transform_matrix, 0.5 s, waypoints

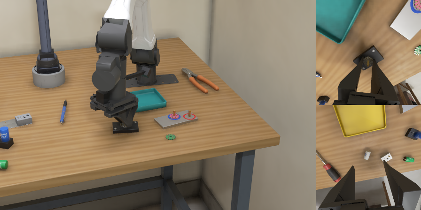R 398 -296 118, -6 -1 -100, -3 100 -1, 75. L 337 188 22, 2 -5 -100, 84 55 -1, 25. Camera 1540 -6 726, -86 20 -47, 22 97 1
right matrix: -0.998 -0.028 -0.063 0.398 -0.027 1.000 -0.012 -0.296 0.063 -0.011 -0.998 0.118; gripper: 0.075
left matrix: -0.549 0.836 0.024 0.337 0.834 0.549 -0.049 0.188 -0.054 -0.007 -0.999 0.022; gripper: 0.025

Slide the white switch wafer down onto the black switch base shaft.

left matrix: -0.541 0.841 0.012 0.335 0.840 0.541 -0.041 0.187 -0.041 -0.012 -0.999 0.023; gripper: 0.040
